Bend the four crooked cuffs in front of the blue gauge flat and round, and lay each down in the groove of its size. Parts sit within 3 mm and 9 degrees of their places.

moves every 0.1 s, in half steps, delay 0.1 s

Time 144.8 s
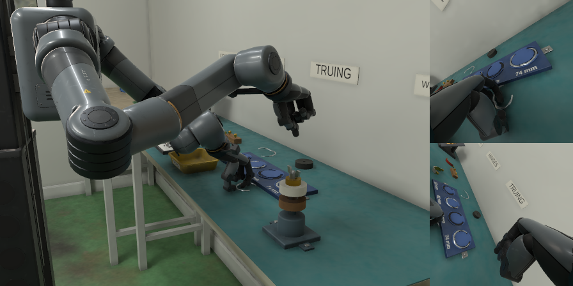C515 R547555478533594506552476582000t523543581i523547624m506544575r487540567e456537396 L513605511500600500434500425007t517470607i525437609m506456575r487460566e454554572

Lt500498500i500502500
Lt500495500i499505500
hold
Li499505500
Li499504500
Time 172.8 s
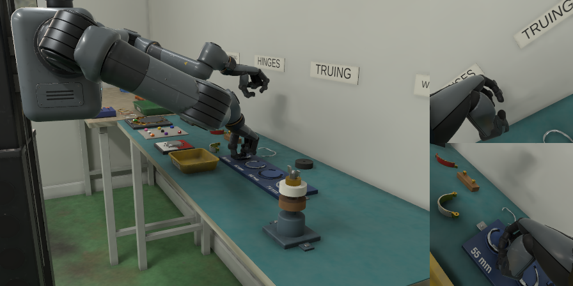C515 R521601565490600501578507562000t517538607i524552609m506544569r487541562e494536461 L537555604535593511419536454007t517470608i525437609m506456575r487460567e421510632

R501488499t499498500i500502500
R500478500t500497500i500503500
R500470500t500494500i501508500m500500501r500500501e510480496
R500466500m500500503r500500503
R499474499t500497500m500500504r500500504
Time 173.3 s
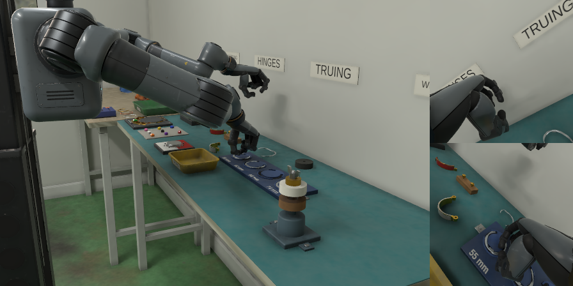C515 R522596565491600501578507562001t517533607i525558609m506544570r487541562e496533460 L537555603535593511419536454007t517470608i525437609m506456575r487460567e421510632

R500484500m500500504
R500492500
Rr500500501
Rm500500501
hold
R500498497
R502484482503500494500
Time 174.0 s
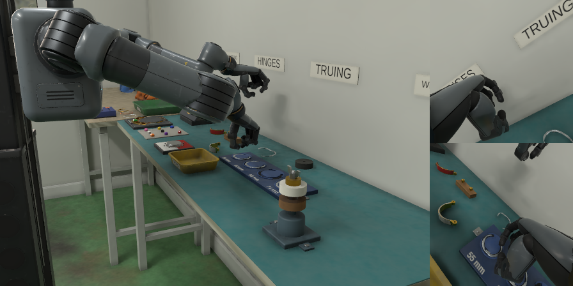C515 R522593565490600501578507562005t517531607i525561609m506544575r487541566e496532460 L537555604535593511419536454007t517470608i525437609m506456575r487460567e421510632

R504470461506500486500
R510472431511500479500
R513482409515500472500
R513492396515502469500e469508381
R513496396514502471500e461504384
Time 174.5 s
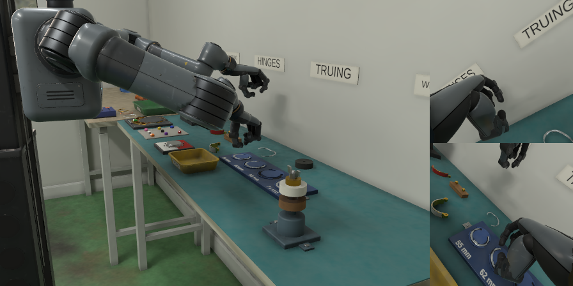C515 R524587549509599510578487561005t517531607i525561609m506544575r487541566e493533435 L537555604535593510419536454007t517470608i525437609m506456575r487460567e421510632

R512496407512500475500e456502399
R509496421511500482500e458496416
R510496437508500488500
R508498452503500492500
R504498475
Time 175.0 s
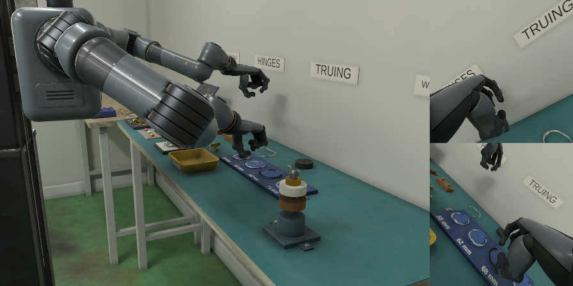C515 R528585526528594519574466559005t517531607i525561609m506544575r487541566e482532415 L537555603535593511419536454007t517470608i525437609m506456575r487460567e421510632

R502500493
hold
hold
Ri500501500
Rt512506503i501509504m500500505r500499502
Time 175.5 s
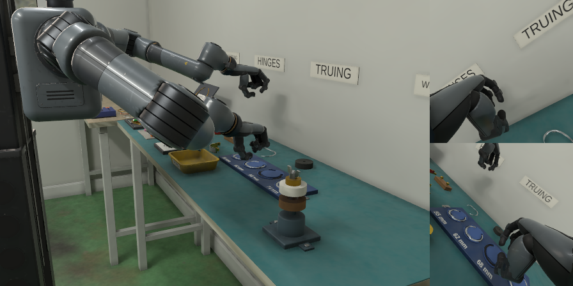C515 R528585525528594519573466559005t517531607i525561609m506544575r487541566e482532414 L537555604535593511419536454007t517470608i525437609m506456575r487460567e421510632

Rt534522501i503538510m500511531r500499516
Rt545539490i506561502m500554549r499526547
Rt536551474i507567482m500597527r494577545
Rt507552466m500595493r492597515
Rt493535475m500556476r493573486
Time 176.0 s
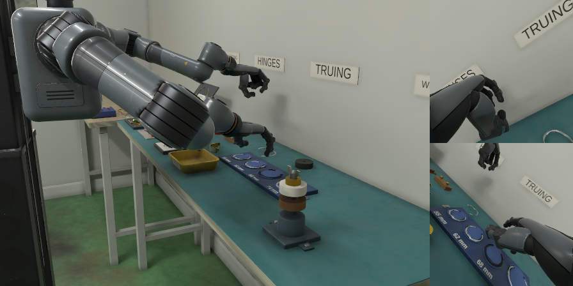C515 R528585525528594519574466559034t570585586i533637603m506633618r482609620e482532414 L537555604535593511419536454007t517470608i525437609m506456575r487460567e421510632

Rt488518488i500504497m500511492
Rt495502500i499490510m500492506r499509492
Rt497487509i495460527m500457520r502482511
Rt491472513i493430527m500415502r507431513
Rt479460509i492422513m500411465r508406480
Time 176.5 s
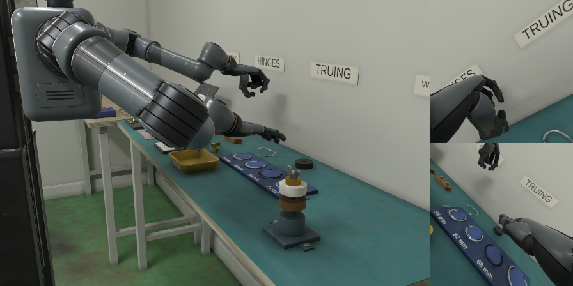C515 R528585525528594519574466559000t557590584i529603625m506600625r482612617e482532414 L537555603535593511419536454007t517470608i525437609m506456575r487460567e421510632

Rt469458498m500444452r506428454
Rt474468494m500482468r502471455
Rt485483496m500497490
Rt491495493i500503501m500499495r500500492
R498500504t491494496i500505502
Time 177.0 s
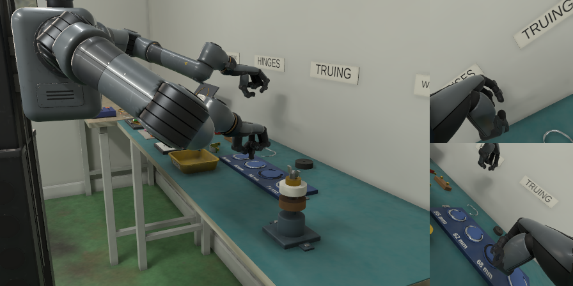C515 R528585525528594519574466559000t534548587i523539620m506544577r487540568e482532414 L537555603535593511419536454007t517470608i525437609m506456575r487460567e421510632

R495500527500496503500t492496493
R488498555497490506500t492495493
R483494581494482508500i501510504e543494564
R476492601491476508500t493494495i501511505e551486581
R475492608491472502500t493494494e545488589
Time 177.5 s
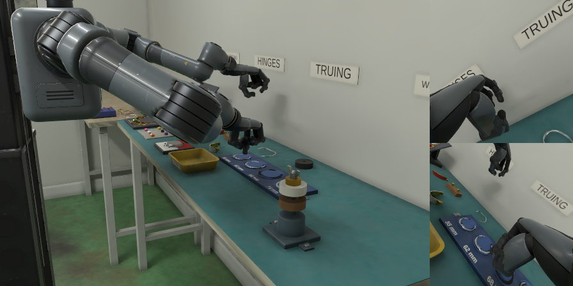C515 R524584542520596518567473569000t535546586i522532616m506543575r487541567e490531427 L537555603535593511419536454007t517470608i525437609m506456575r487460567e421510632

R473492607494468497500t493494495
R474498595502468490500t494494495i501514506
R478506580508472488500t494494495i501515507
R487518553512480489500t494493495
R492524529513488493500i501517509
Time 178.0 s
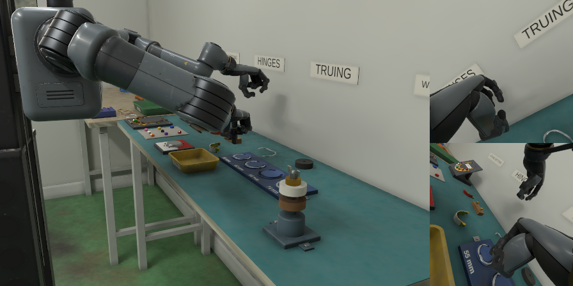C515 R518585566522594525545467583000t535545585i522530615m506543575r487541567e494535445 L537555604535593511419536454007t517470608i525437609m506456575r487460567e421510632

R497518511509494498500t495493495i501516508
R500506503504498499500
Rt495494495
Rt496498497i501511505
R499502499t497500498i500504502
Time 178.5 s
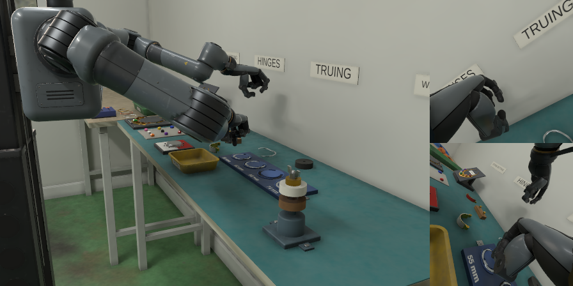C515 R518588568523593529542464583000t530541581i523546623m506543575r487541567e492538445 L537555603535593511419536454007t517470608i525437609m506456575r487460567e421510632

R500512500t497500498i500501500
R501524504t497501498i500499500
R503532506t497501498e494514508
R501532504t498502498i500499500
R501528501i500501500
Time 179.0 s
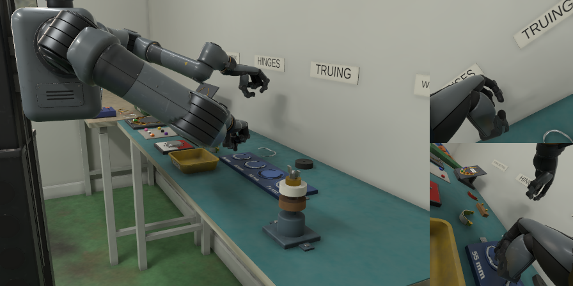C515 R518594569523593529542464583000t525542581i523547624m506543575r487541567e491542447 L537555604535593511419536454007t517470608i525437609m506456575r487460567e421510632

R500522500t499501499
Rt499501499
R500502500
Ri500499500
Rt499501500
hold
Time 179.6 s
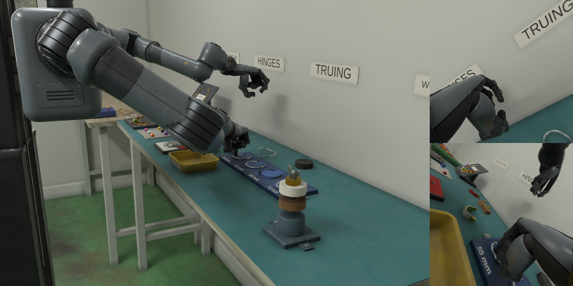C515 R518597569523593529542464583000t524543581i524548624m506543575r487541567e489544447 L537555604535593511419536454007t517470608i525437609m506456575r487460567e421510632

R500500500
R500502500
hold
Ri500499500
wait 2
R500502500
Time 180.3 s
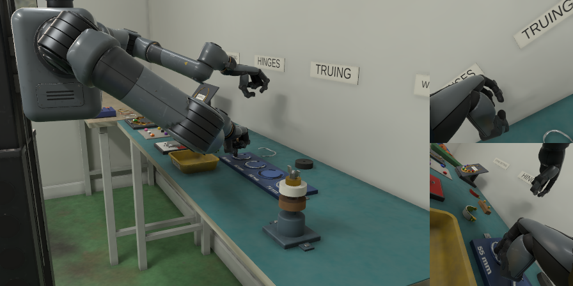C515 R518598569523593529542464583000t523544581i523547624m506543575r487541567e489544447 L537555603535593511419536454007t517470608i525437609m506456575r487460567e421510632

R500504500
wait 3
R499502501
R498502504
R498502504
R500502503
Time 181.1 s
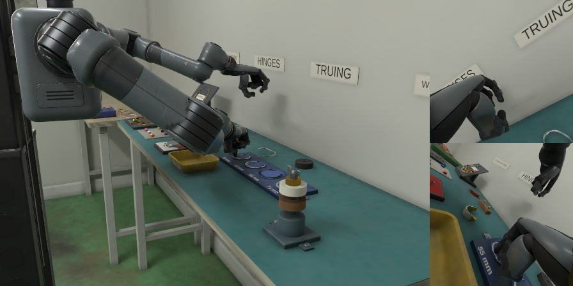C515 R518598570523593529542463583000t523544581i523547624m506543575r487541567e489544448 L537555603535593511419536454007t517470608i525437609m506456575r487460567e421510632

hold
R500500500
R500494500
R500484500
R500474500
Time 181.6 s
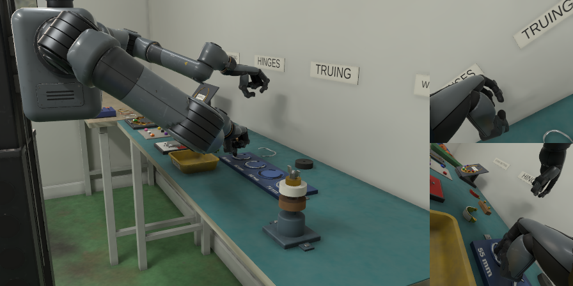C515 R518596570523593529542464583000t523544581i523547624m506543575r487541567e490543448 L537555604535593511419536454007t517470608i525437609m506456575r487460567e421510632

R500464500
R500460500
R500474500
hold
hold
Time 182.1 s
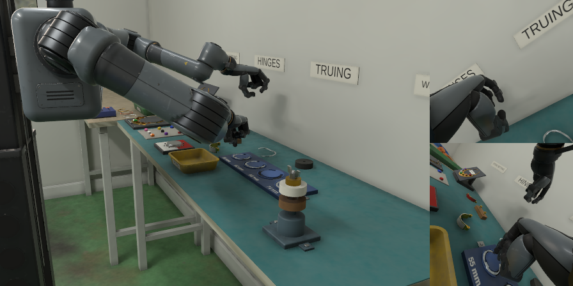C515 R518589570523593529542463583000t523544581i523547624m506543575r487541567e492539447 L537555604535593511419536454007t517470608i525437609m506456575r487460567e421510632

R497510494
R496520490
R496526490e493510493
R496528493
R499524496
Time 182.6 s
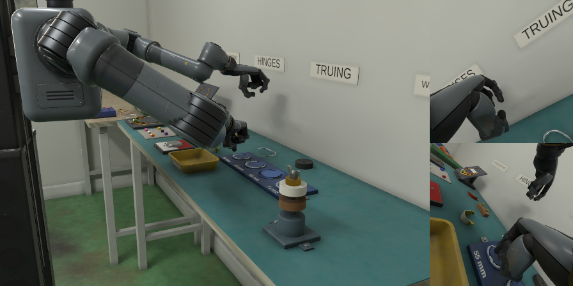C515 R517594568523593529542464583000t523544581i523547624m506543575r487541567e490542446 L537555603535593511419536454007t517470608i525437609m506456575r487460567e421510632

R499518499
hold
R500502500
R500500500
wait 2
R500502500
hold
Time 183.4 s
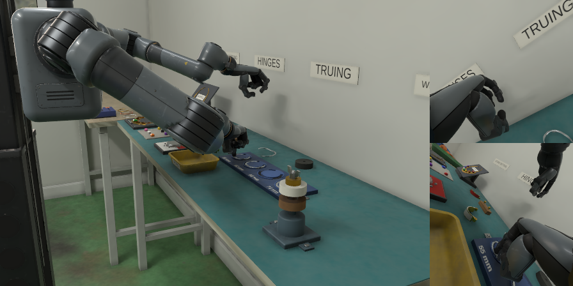C515 R517597568523593529542464583000t523544581i523547624m506543575r487541567e489544446 L537555604535593511419536454007t517470608i525437609m506456575r487460567e421510632

R500502500
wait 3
R500502500
R500504500
hold
hold
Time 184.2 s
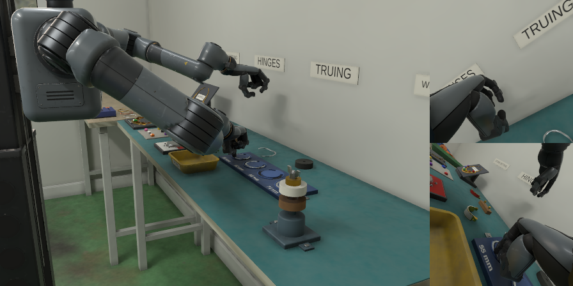C515 R517597568523593529542463583000t523544581i523547624m506543575r487541567e489544446 L537555603535593511419536454007t517470608i525437609m506456575r487460567e421510632

R500504503
hold
R500504506i500501500
R500504506
hold
R500502503
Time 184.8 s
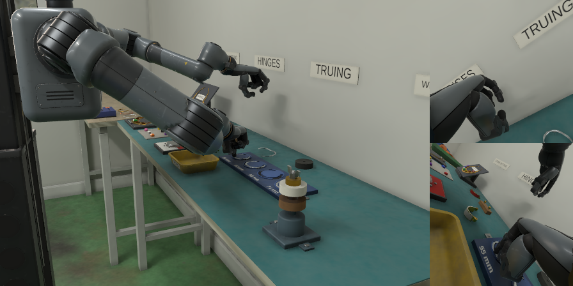C515 R517598569523593529542463583000t523543581i523547624m506543575r487541567e489544447 L537555603535593511419536454007t517470608i525437609m506456575r487460567e421510632

R499498501i500502501
R499494501
R500484500
R500474500i500499500
R500464500
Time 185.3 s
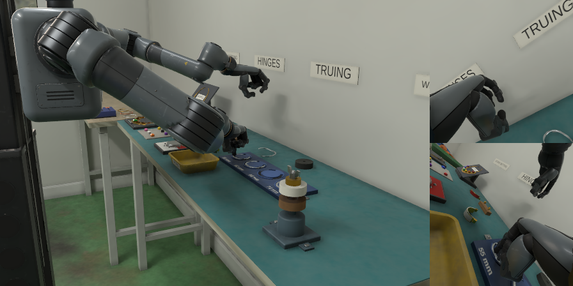C515 R517595569523593529542464583000t523544581i524549624m506543575r487541567e490542447 L537555604535593511419536454007t517470608i525437609m506456575r487460567e421510632

R501462499
R499476499
R500490500
hold
R500500500
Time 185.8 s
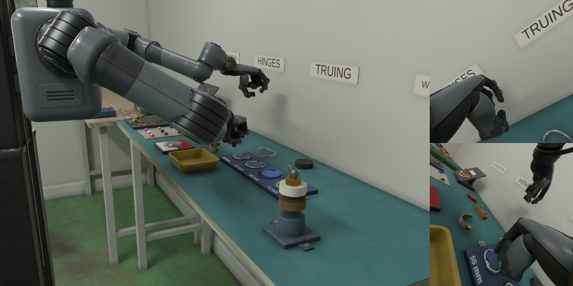C515 R517589569523593529542463583000t523544581i523547624m506543575r487541567e492539446 L537555604535593511419536454007t517470608i525437609m506456575r487460567e421510632

R499502499
R499512496
R499522496e496506498
R499526496
R500526497
